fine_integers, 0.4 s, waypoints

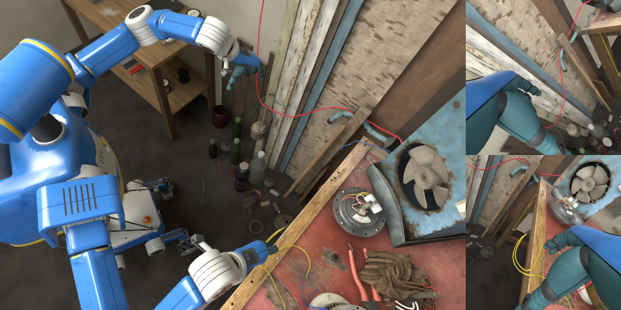R 407 -488 965, 0 0 -100, 100 0 0, 96, tips 15 -12 123, 21 106 124, 4 106 125. L 626 -10 1052, 0 0 -100, -100 0 0, 72, tips 15 12 123, 15 -105 124, 6 -44 76. Base. Camera 296 -557 1740, 23 41 -88, 91 -42 4
40653,-48759,96534,-22195,-22203,19,9600,1501,-1202,12307,2122,10563,12425,404,10632,12533,62630,-984,105208,22215,-22207,-46,7194,1523,1232,12299,1521,-10542,12369,621,-4384,7600,0,0,0

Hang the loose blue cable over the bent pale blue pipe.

40819,-47519,95741,-22044,-22051,-354,8020,1504,-15,12419,2120,9214,12542,404,9385,12531,62274,-835,103837,22119,-22304,-69,5250,1525,42,12412,1521,-8792,12144,635,-4399,7410,-3,1,-2
